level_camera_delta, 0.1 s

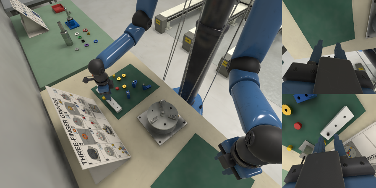R -217 686 477, 1 100 0, 10 0 -100, 28. L 246 540 90, 0 100 0, -26 0 97, 35. Base. Camera 763, -4 82 57, 100 5 0

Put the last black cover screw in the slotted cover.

R498511501500500501500 L500500500 B500500500
